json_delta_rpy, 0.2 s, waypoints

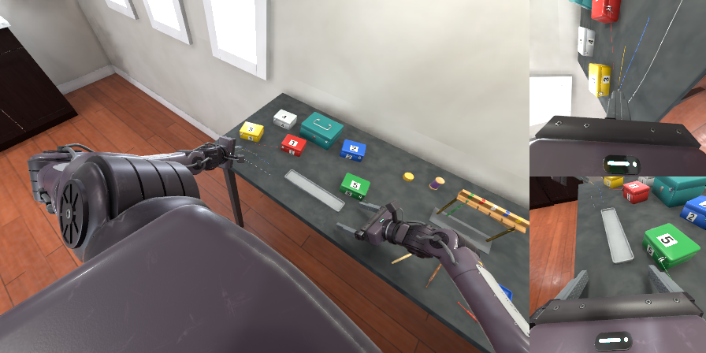R 543 132 896, 0 82 -57, 100 0 0, 110. L 424 610 911, 75 32 -57, -49 -31 -82, 0. Camera 103 60 1573, 38 46 -80, 77 -64 0

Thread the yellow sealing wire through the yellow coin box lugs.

{"right": {"position": {"x": -0.1, "y": 0.0, "z": 0.1}}, "left": {"position": {"x": 0.1, "y": 21.5, "z": -1.5}, "rotation": {"roll": -0.1, "pitch": 0.1, "yaw": 0.5}, "grip": 0.01}}
